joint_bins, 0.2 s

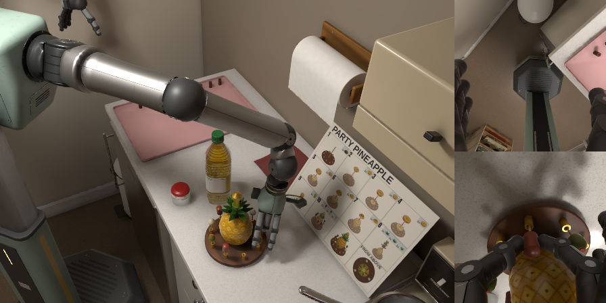R joints 64 103 -109 62 -61 28 -144, 107 -770 79, -9 15 -99, -95 -30 4, 12, tips 0 -15 145, 23 78 145, 0 15 146, -23 79 145. L joints 123 19 -125 92 -67 31 -111, 570 124 309, 0 0 -100, 0 -100 0, 126, tips 0 76 145, 23 -74 147, 0 -74 147, -23 -74 147. Torso joints 913. Base. Camera -685 -962 1113, 68 26 -68, 36 -93 0

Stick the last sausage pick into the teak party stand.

128 128 128 128 128 128 128 20 128 118 132 128 128 128 128 145 135 128 128 128 128 128 128 128 128 128 128 255 128 128 128 128 128 128 128 128 128 128 128 128 128 128 128 128
